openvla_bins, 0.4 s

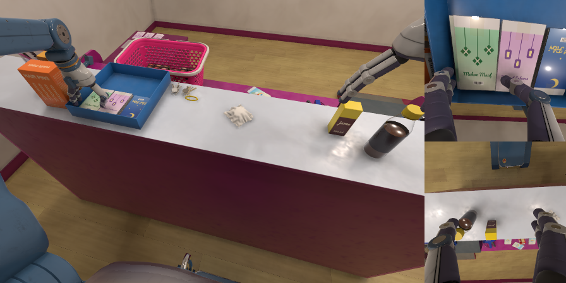R 338 -83 408, 0 63 78, -97 -19 16, 126, tips 0 -75 146, 12 74 147, -12 74 147. L -388 -129 706, 5 56 83, 97 16 -16, 79, tips 0 18 144, 12 -78 145, -12 -78 145. Camera 510, 0 -63 -78

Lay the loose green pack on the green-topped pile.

128 128 128 128 128 128 255 128 128 128 128 128 128 128 128 128 130 124 122 128 128 128 246 128 172 130 128 131 129 128 132 129
